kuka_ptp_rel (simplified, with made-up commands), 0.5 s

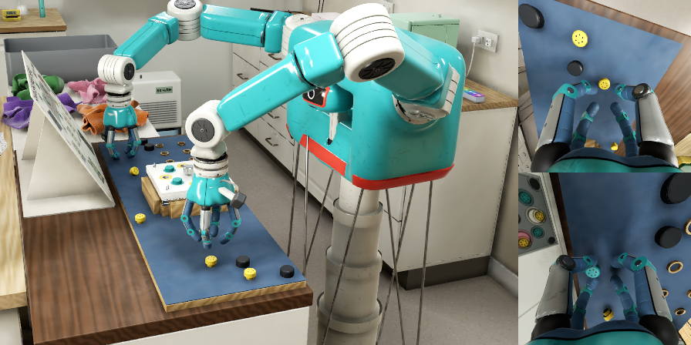R joints 85 59 -92 86 99 -73 -90, 521 -296 33, -1 0 -100, -67 74 1, 31, tips 0 -23 123, 21 0 122, 0 21 122, -22 0 122. L joints 114 57 -127 96 -60 55 98, 488 278 77, 0 0 -100, 54 84 0, 30, tips 0 22 123, 22 0 123, 0 -21 123, -22 0 123. Torso joints 448. Base. Camera 847 1300 656, -37 -84 -39, -92 39 3

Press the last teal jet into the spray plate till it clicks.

R: PTP_REL {A1 0.49, A2 0.70, A3 0.23, A4 1.99, A5 -0.10, A6 -0.37, A7 1.41}
R: GRIP(0.9)
R: SET_thumb({thumb_x 0.0, thumb_y 6.2, thumb_z -2.7})
R: SET_index({index_x -5.9, index_y 0.0, index_z -1.7})
R: SET_middle({middle_x 0.0, middle_y -5.9, middle_z -1.8})
R: SET_ring({ring_x 7.8, ring_y 0.0, ring_z -2.6})
L: GRIP(29.8)
